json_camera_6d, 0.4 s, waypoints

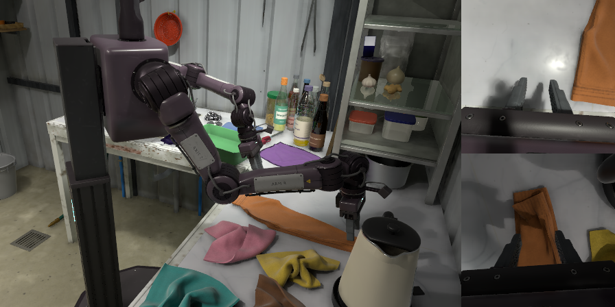R 358 226 1042, 12 93 34, -51 35 -78, 52. L 104 62 1331, 30 92 26, -39 36 -85, 34. Camera 676, 5 -91 -42
{"right": {"position": [0.358, 0.226, 1.042], "rotation": [0.850, 0.078, -0.522, -0.513, 0.351, -0.783], "gripper": 0.052}, "left": {"position": [0.104, 0.062, 1.331], "rotation": [0.872, -0.151, -0.466, -0.390, 0.361, -0.847], "gripper": 0.034}}

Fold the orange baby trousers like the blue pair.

{"right": {"position": [0.374, 0.230, 1.040], "rotation": [0.530, 0.277, -0.802, -0.846, 0.238, -0.477], "gripper": 0.043}, "left": {"position": [0.104, 0.062, 1.331], "rotation": [0.872, -0.151, -0.466, -0.391, 0.361, -0.847], "gripper": 0.034}}
